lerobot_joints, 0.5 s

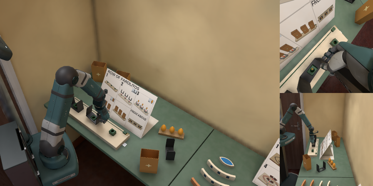R joints -33 27 124 29 101, 387 252 111, -22 56 -80, 30 -74 -60, 12, tips 15 34 124, 23 61 125, 6 60 125. Torso joints 688. Base. Camera 42 -846 1451, 35 61 -70, 88 -48 2
{"j1.pos": -33.4, "j2.pos": 26.6, "j3.pos": 124.4, "j4.pos": 29.0, "j5.pos": 101.4, "grip.pos": 12, "thumb_x.pos": 15.4, "thumb_y.pos": 33.6, "thumb_z.pos": 124.2, "index_x.pos": 23.4, "index_y.pos": 60.6, "index_z.pos": 125.1, "middle_x.pos": 6.2, "middle_y.pos": 60.2, "middle_z.pos": 125.1, "t1.pos": 687.7, "forward.pos": 0.0, "left.pos": 0.0, "turn_left.pos": 0.0}

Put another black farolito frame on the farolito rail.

{"j1.pos": -33.3, "j2.pos": 26.4, "j3.pos": 124.5, "j4.pos": 29.1, "j5.pos": 101.3, "grip.pos": 2, "thumb_x.pos": 15.4, "thumb_y.pos": 38.6, "thumb_z.pos": 123.2, "index_x.pos": 23.5, "index_y.pos": 54.9, "index_z.pos": 125.2, "middle_x.pos": 6.2, "middle_y.pos": 54.6, "middle_z.pos": 124.7, "t1.pos": 687.7, "forward.pos": 0.0, "left.pos": 0.0, "turn_left.pos": 0.0}
